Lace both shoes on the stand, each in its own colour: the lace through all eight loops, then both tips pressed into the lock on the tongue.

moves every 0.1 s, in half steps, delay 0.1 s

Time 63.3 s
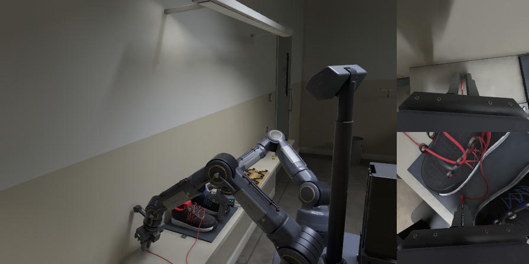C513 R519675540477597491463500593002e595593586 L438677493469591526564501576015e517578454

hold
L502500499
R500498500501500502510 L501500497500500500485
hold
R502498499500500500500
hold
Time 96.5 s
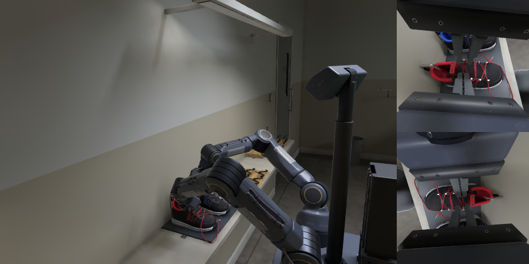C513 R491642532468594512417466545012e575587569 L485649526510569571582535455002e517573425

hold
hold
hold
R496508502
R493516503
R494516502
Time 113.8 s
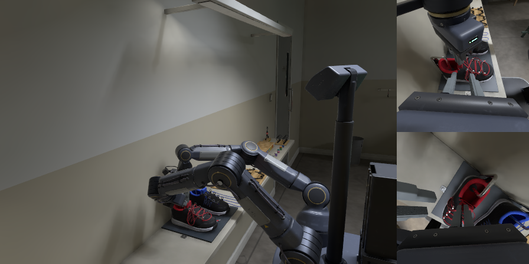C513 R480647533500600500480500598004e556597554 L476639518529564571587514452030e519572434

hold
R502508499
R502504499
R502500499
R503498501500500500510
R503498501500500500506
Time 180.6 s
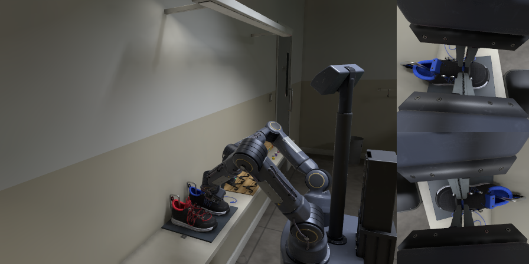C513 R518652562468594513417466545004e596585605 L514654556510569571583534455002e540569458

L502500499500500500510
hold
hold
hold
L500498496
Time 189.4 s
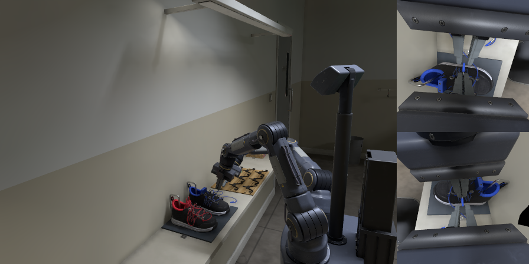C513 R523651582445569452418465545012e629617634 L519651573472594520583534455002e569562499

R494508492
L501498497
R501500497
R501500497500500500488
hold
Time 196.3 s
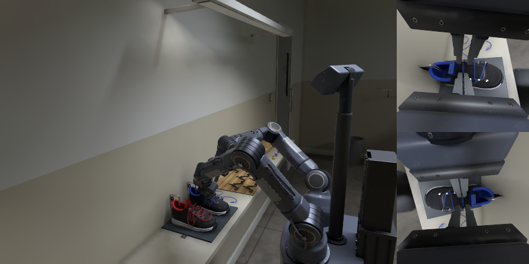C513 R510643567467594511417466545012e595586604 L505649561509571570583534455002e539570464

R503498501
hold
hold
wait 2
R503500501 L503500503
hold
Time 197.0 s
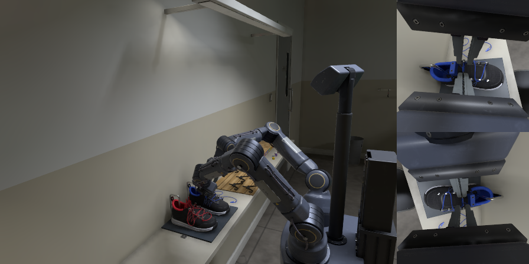C513 R510643567468594512418466545012e594585603 L505649561509569571583534456002e539570463

hold
hold
R500508500
R496518502
R497518503
R499510503
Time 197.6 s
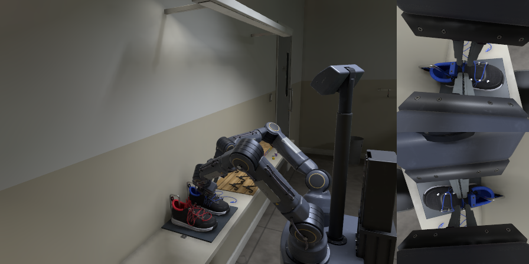C513 R510645567468594512418466545012e594586603 L505649562509570571583534456002e538570463

R501502502
hold
R502498499502500499488
hold
hold
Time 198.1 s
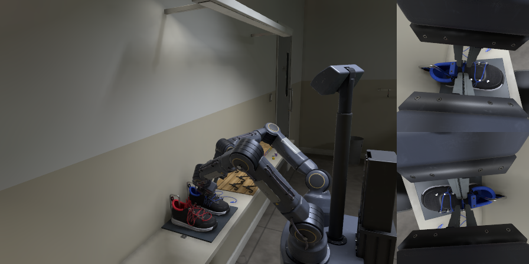C513 R509646568468594513417466545012e593587603 L505649562509570571583534456002e538570463

hold
L502498499500500500510
hold
hold
hold
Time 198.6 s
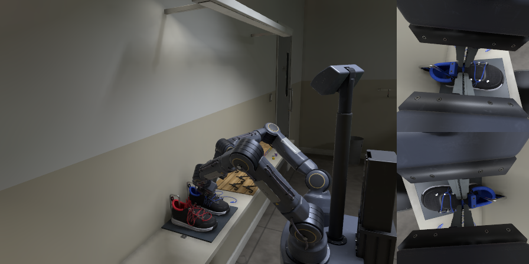C513 R509646568468594513417466545004e593587603 L505649562510570571583534455002e538570463

hold
L497500493
R501500502 L494502485
R501504502 L489504481
R502508504 L489506479
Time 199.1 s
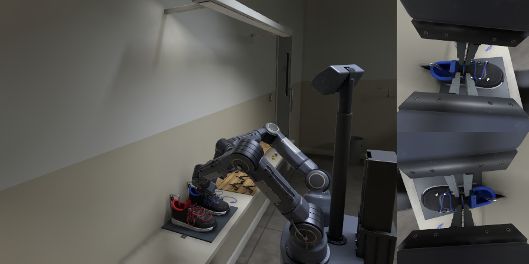C513 R509646568468594513417466545004e593587603 L504649560509570571583534456012e538570462

R501512506 L487510480
R500514509 L488510483
R501512508498500501500 L490508487
R502508504 L495504493
L498502496
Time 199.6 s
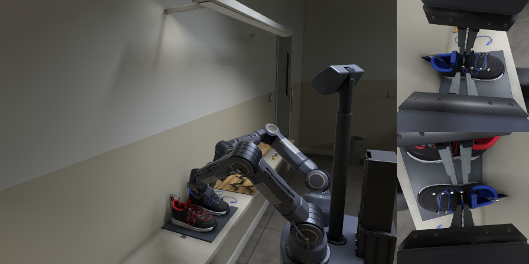C513 R509650570468594513417466545004e593588605 L500652555510569571583534455012e537572460

hold
hold
hold
R500502500 L503502503500502500500
R497504499502500499500 L503508507
R495504493 L503512512
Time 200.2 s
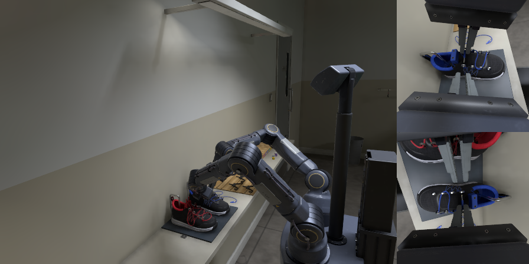C513 R509650570468594512418466545004e593588605 L500652555510570571583534455012e536572460

R494504487 L504510514
R493504483 L506508513
R491504484 L505506511
R492504486 L506502508
R493504488 L505500507
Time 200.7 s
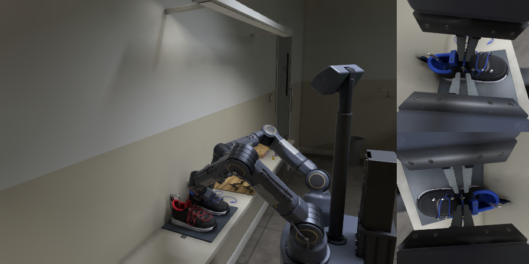C513 R506652567468594513417466545004e590589602 L500655559510570571582534455012e534574462

hold
hold
L502498499500500500488
hold
hold
hold
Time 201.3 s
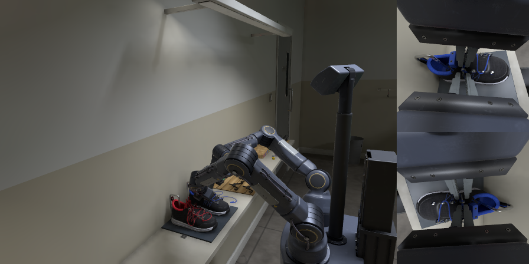C513 R505653566468594513417466545004e588590601 L501655560510570571582534455012e534574463

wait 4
R502498499500500500510
R502498499500500500508
hold
hold
hold
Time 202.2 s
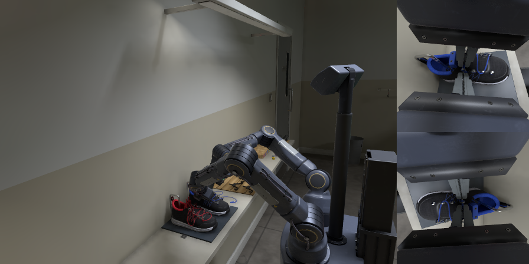C513 R505653566468594513417466545011e588590601 L501655559510569571582534455002e534574463

hold
R504496498 L500500496
R505488496e499502503 L495504489
R506480493e500498500 L489506481
R508474492e503494497 L485508476
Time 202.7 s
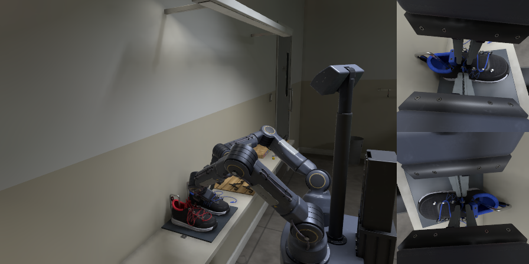C513 R505651565468594513417466545012e588590601 L500656558510570571582534455002e534574462

R513470494496504502503 L488504477494496502500
R519472503490512502500 L495496485482490510500
R525478513486520502500 L501490487471486515500
R532484519484522503500 L501488487468484516500
R536488522484522503500 L498484481468484516500
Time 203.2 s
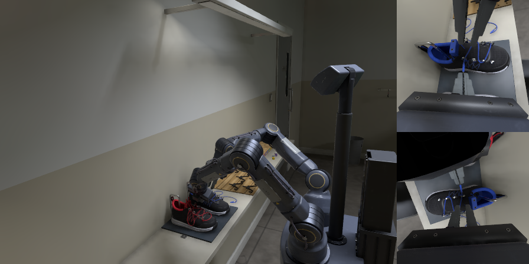C513 R510645566468594509423469556015e593587603 L497656553500579561583534456002e539570464

R539492525484522503500 L497482477470484515500
R541498524484520503500 L497480473470484515500
R544502527483520501500 L497474468470484515500
R548508530483522501500e554498529 L498466466469484514500
R548512530484522503500e556500528 L500460465469484514500
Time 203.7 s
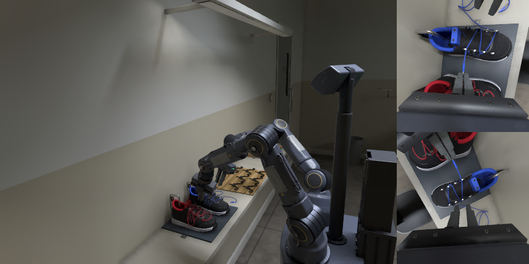C513 R522645574467594500439479576015e610583612 L496649545479593531585533459002e556560474

R546516530486520502500 L501454462470484515500
R545520528486520502500 L504448463470484515500
R545526528484522503500 L506442463470484515500
R542530527484522503500 L510436463469486514500
R542540526483522501500 L506434454476490510500
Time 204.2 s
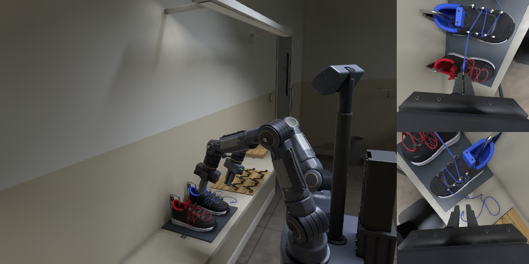C513 R533650581464593494454488588015e623582616 L497637536464593504586535462002e565557477

R542552526479526502500e546514521 L496432436489494505500e522488466
R536562522484522503500e536520524 L488432422
R526566515492510501500 L487434420
R517560508 L489444429
R508540503 L492462451
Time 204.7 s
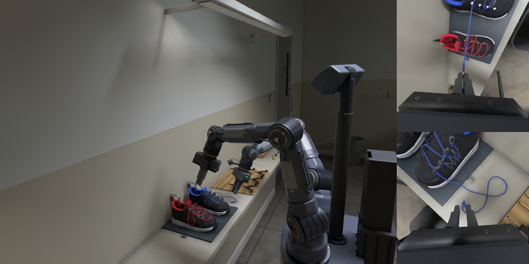C513 R542666587461591488470500595015e633585621 L495618518461592495586534463002e571554466

R504520498500500500500 L496478476
L500490489
hold
hold
hold
hold
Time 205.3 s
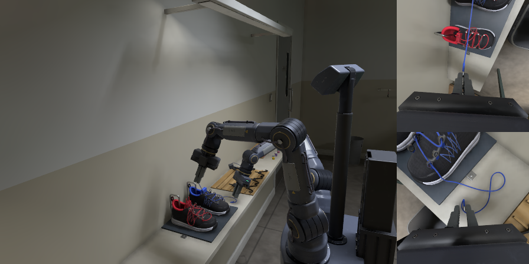C513 R542670587461591488470500595015e632587622 L494615513461592495586534463002e572554461

R500498500
hold
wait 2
R502498504499510498500
R501498508499520498500
R501498513499526498500
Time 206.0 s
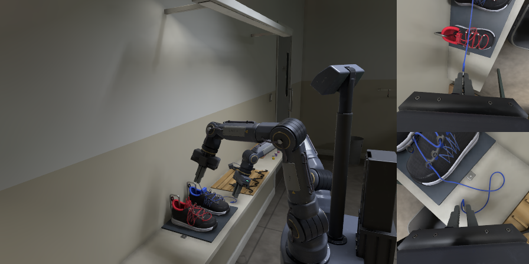C513 R542670588461591488472500596015e632587621 L494615514461592495586534462002e572554461

R504498514498532496500
R505498515498536496500
R504498514498534496500e491486484
R503500512500534496500e488490488
R503500512500534496500
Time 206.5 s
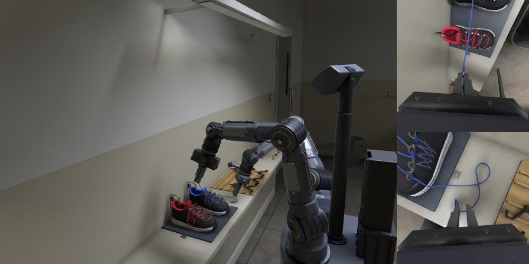C513 R542670592462593498502502600015e631581617 L494615513461592495586534463002e572554461

R502500510498534496500
R503500512498534496500
R502502510498536494500
R501502508498536496500
R502502506498534496500
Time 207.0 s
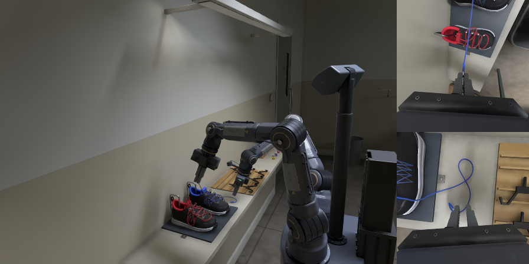C513 R543671595468594509534503594015e627578613 L494615513461592495586534462002e572554461

R502502506498534496500
R502504506498534496500
R502504506498534496500e478504499
R502504504498534496500
R501506502498534496500
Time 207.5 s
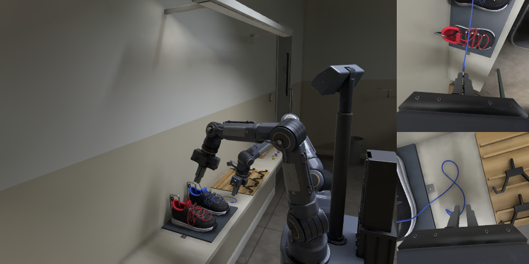C513 R543672597475595517563502578015e621577611 L494615513461592495586534462002e572554461

R503506501499534494500
R503504501500534496500
R502504499498528496500
R502506499499520498500
R502514499
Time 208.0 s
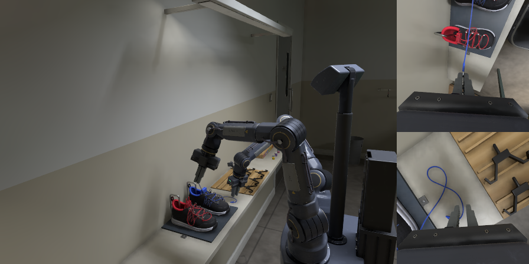C513 R543674598485596522584500555015e615578609 L494615513461592495586534463002e572554461

R502520499500502500500
R502518499
R502510499
hold
R501500497
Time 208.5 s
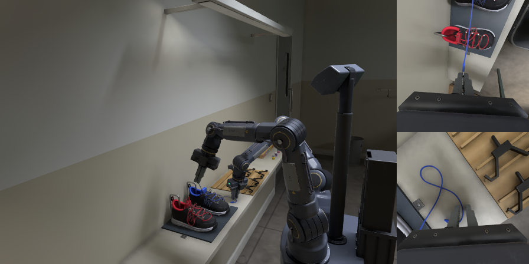C513 R543678598487597522586500551015e612579610 L494615513461592495586534462002e572554461

R501500497500500500485
hold
hold
R502500499
R503498501
R503484501
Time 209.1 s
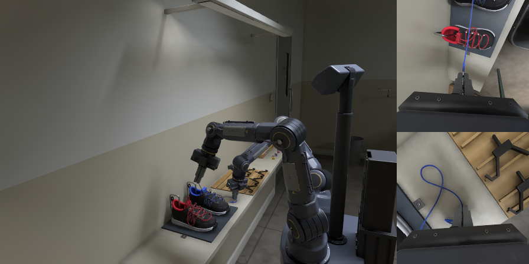C513 R543678598487597522586500551001e612579610 L494615513461592495586534463002e572554461

R502466499500496500500e519492498
R503450497500482500500e532486499
R507442495500468500500e540480498
R509440492500464500500e543478494
R511442491500464500500
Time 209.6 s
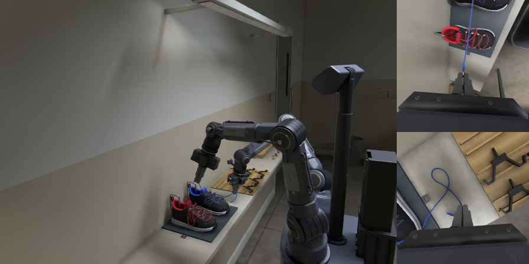C513 R544668597484597520579500562001e619576609 L494615513461592495586534462002e572554461

R510448489500466500500
R509456490500470500500
R508470492500480500500
R507480495500488500500
hold
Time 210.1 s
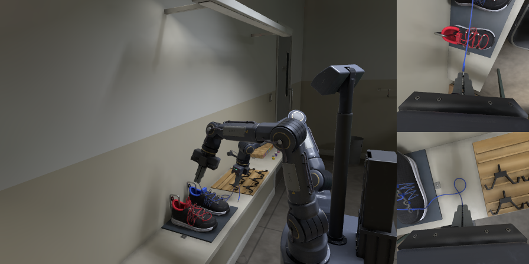C513 R546655595479597515557500582001e630571606 L494615513461592495586534463002e571554461

hold
hold
hold
hold
R496500506500506500500
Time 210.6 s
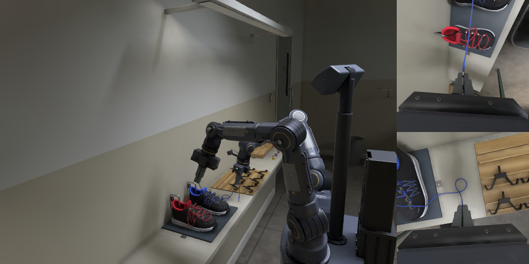C513 R546655595479597515556500583001e630571606 L494615513461592495586534462002e571554461

R488504514500514500500
R484510522500522500500
R480516528500530500500
R478522529501532502500
R478526529501532502500e465522515
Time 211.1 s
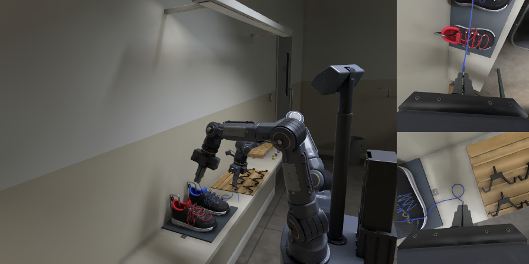C513 R543657600482597518569500573001e625573607 L494615513461592495586534462002e572554461

R480530528500532500500
R482536529500530500500
R481542528501524502500
R481546528501516502500
R486546523
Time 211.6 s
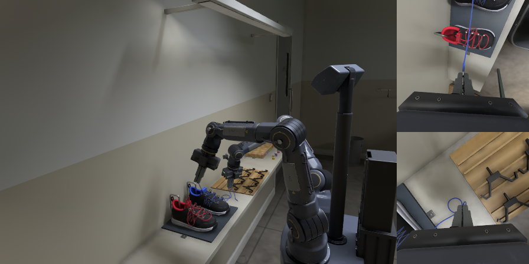C513 R537667608487597522586500551001e615579611 L494615513461592495586534462002e572554461

R488542518
R492530512
R496518506500500500513
hold
hold
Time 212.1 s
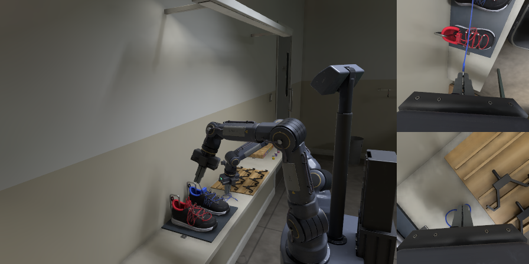C513 R534677613487597522588500548001e610585613 L494615513461592495586534462002e572554461

R502498499
R502496499
R506480493503500501500
R510462483506500504500e515480489
R521450463509500505500
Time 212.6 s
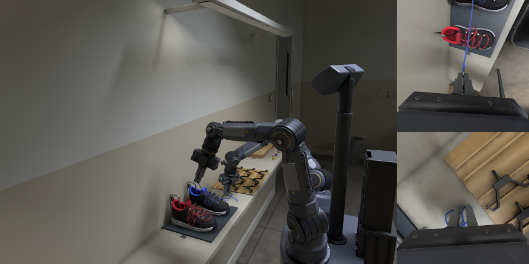C513 R534676612487596523588500548014e610584613 L494615514461592495586534462002e572554461

R532448443511500506500
R539458429511500506500
R542476425511500506500
R539502433509500505500
R532522447506500504500
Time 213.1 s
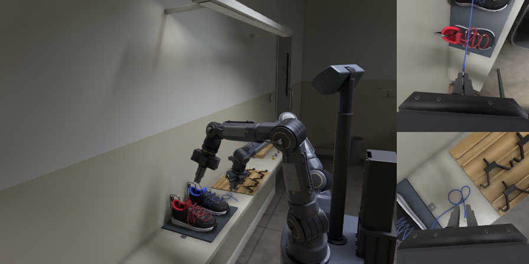C513 R542665597482593532587500548014e617573604 L494615513461592495586534463002e572554461

R520528470e482508499
R508524488
R503512497500500500500
hold
hold
